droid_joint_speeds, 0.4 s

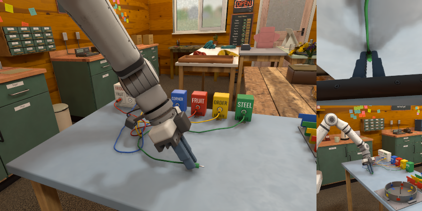R joints -10 34 106 -45 44 115, 614 -11 24, 18 -47 -87, 94 35 1, 10. Torso joints 383. Camera 290 -189 312, 72 59 -37, 62 -78 -4

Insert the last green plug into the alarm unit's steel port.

[-0.16, -0.14, -0.07, 0.10, 0.05, -0.37, 1.00, 0.000]
